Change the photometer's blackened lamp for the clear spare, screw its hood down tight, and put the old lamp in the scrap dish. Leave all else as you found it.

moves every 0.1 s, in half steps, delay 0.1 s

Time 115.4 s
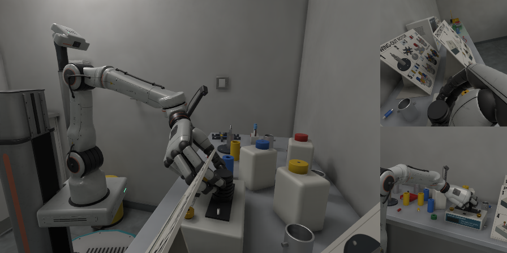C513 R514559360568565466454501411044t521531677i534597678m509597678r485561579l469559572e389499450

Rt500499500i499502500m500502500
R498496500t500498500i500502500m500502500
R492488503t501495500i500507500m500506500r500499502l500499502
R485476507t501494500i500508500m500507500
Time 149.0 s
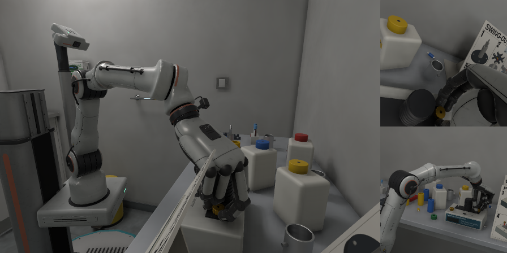C513 R512568343499600500581500441023t515543675i535588677m508588676r485561579l469560572e406507428

R498496500501474496500t504499501i499502501m501502501r501497509l500497507
Rt505500502i499502501r501498506l500498505
Rm500502501r501496506l501498508
Rt502500501i500501500r500498505
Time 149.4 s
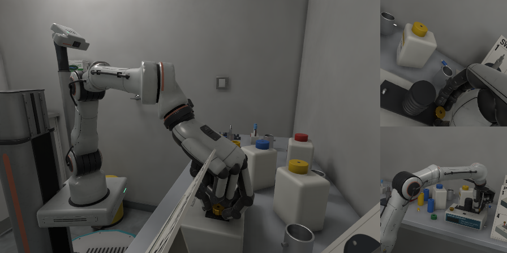C513 R512567343501600500590499456026t520542676i534590678m509590677r486558586l468557578e406507427

R500498500500500500500t501504500i500496500m500497500r499499507l502499506
Rt501506500i500495500m500496500l501499503
R498498502m500496500
Rt501500500i500496500m500496501
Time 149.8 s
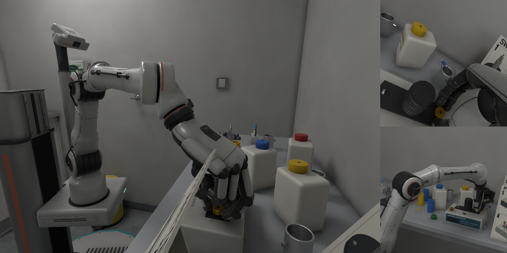C513 R512567343501600500590499456021t521544677i534586678m509587677r486557593l470556584e406507427

Rt502514496i499494498m500496498r500501499l500500499
Rt503529490i497486495m499489495r500501496l501501496
R498498502500510500500t504533488i497485494m499488494r500500496
R498498502500532500500t504535487i497484494m499488494r500500496l501501496
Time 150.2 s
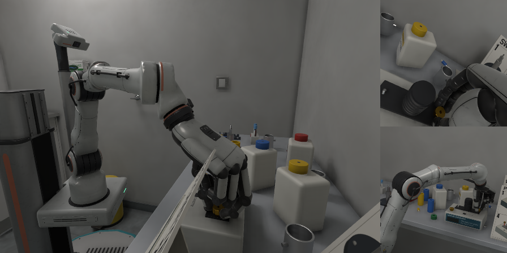C513 R512567343501600500589499455017t521546676i534585678m508584677r486557591l470556582e406507427

R500498500500550502500t505535486i497483493m500488494r500500496l501501497
R500498500500558502500i497483494r500501496l501501497
R500498500498560500500t508533487i497485494r500501496l500501497
R498496500496548501500r500501496l500501497
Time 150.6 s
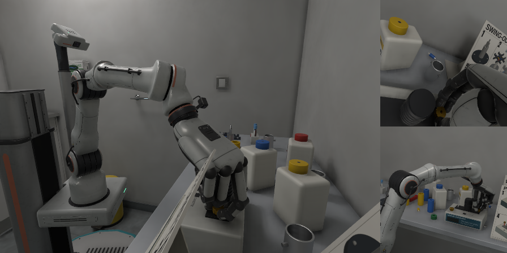C513 R512568344501600502570501429015t516548676i534583677m509585677r486557587l470557578e406506430

R498496498496526503500t513530489i496487495r500501496l500501497
R500496498498508502500
Rt515528490i496488495m499487494r500501497l500501497
hold
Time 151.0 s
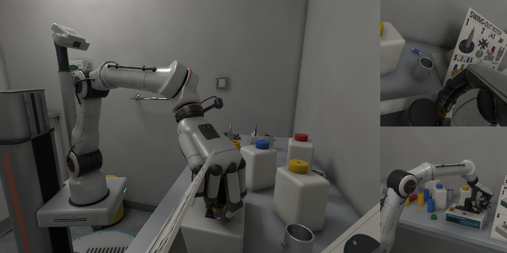C513 R512568344501600501553500415014t513549675i534583677m509585677r486559582l469559574e408506432

R498496498498502500500t509516496i498493498m500493497r500501499l500500499
R497496496498506500500t501501500i500499500m500499500r500500501l500499502
Rt500499500i500501500m500501500
R498496498500500500500t500499500m500502500
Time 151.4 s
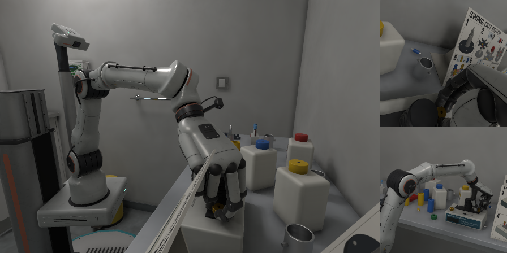C513 R512567344501600500551500414016t513547676i535584677m509585677r486559581l469558574e408506432

R498498500500498500500t501499500i500502500m500503500
R498498500500498500500t501499499i500502500m500503500
Rt504492500i500509500m500508501r500499503l501500502
Rt507491500r500497505l500500504
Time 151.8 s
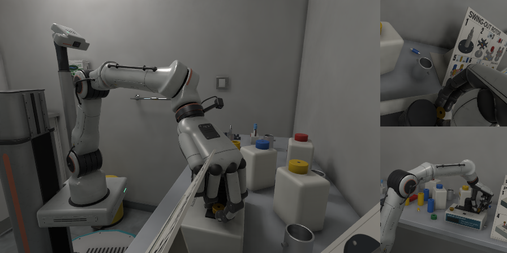C513 R512567343501600500552500415021t513545676i535586677m509588677r486559582l469558575e408506432

R498490502t507493501i499507501r500499508l501498507
R498478502t504498501
R497458509500494500500t502501501r499501505l500499503
R497434519498482500500l500500502
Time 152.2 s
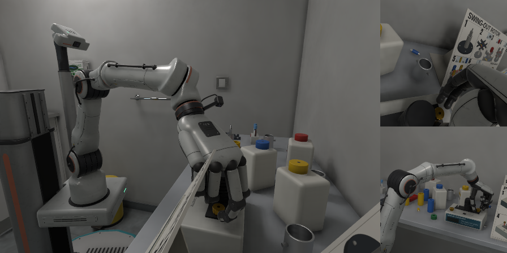C513 R512565343501600500552500415037t520536676i534595678m509595678r486557590l469556581e408506432

R494422534498470502500r500500503l501500502
R492424548498460502500
R492442556496452501500l501499501
R491466563496444501500l500499501
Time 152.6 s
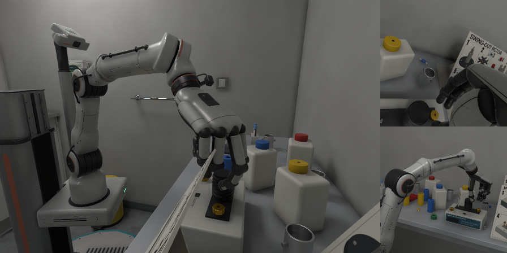C513 R511549352499600497573499431036t521538677i534595678m509595678r486557593l470556584e403504436

R490486567498440502500
R490496567498438502500
R490502569498438502500
R490508569498438502500
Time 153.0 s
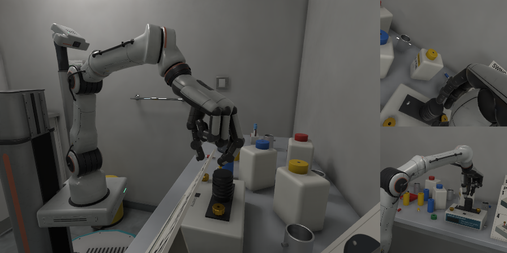C513 R509546366499600493596499471036t521538677i534595678m509595678r486557593l470555585e397502439

R490524567500440502500
R489548561500446502500
R491558550500456502500
R494548536500470502500
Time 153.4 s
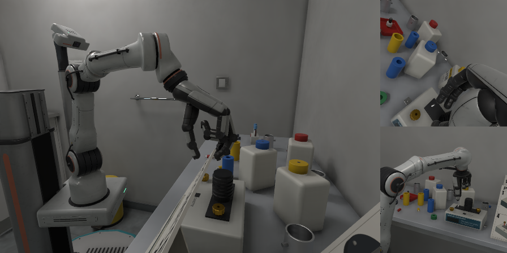C513 R507553379501599489599500514036t521538677i534595678m509595678r486557593l470555585e395501441

R496532521502482502500
R497514509
R498504502
R498500502502500500500
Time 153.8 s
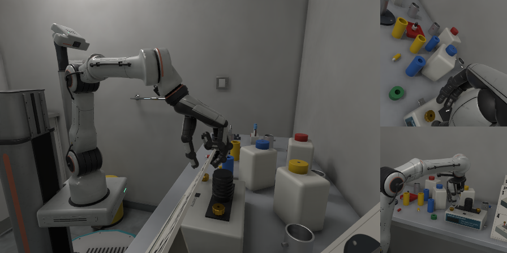C513 R507559383502599489597501525036t521538677i534595678m509595678r486557593l470555585e395501441

hold
hold
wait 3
R500500498
hold
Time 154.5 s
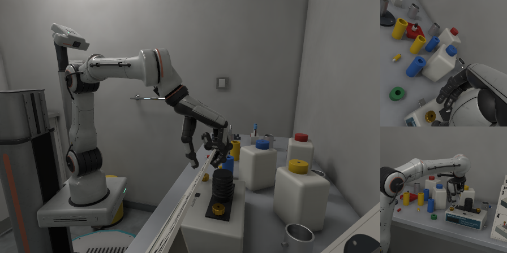C513 R507559383502599490597501525036t521538677i534595678m509595678r486557593l470555585e395501441

R498498500
hold
R498500500
R498514500
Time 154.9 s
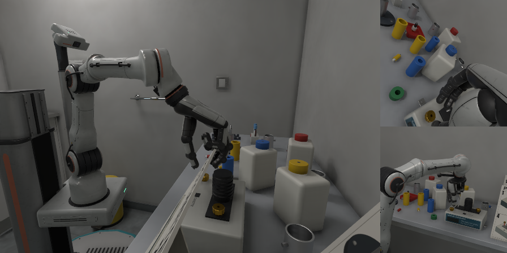C513 R507559383502599490597501525036t521538677i534595678m509595678r486557593l470555585e395501441

R498526502
R498532502
R498532502498500498500
R498526500
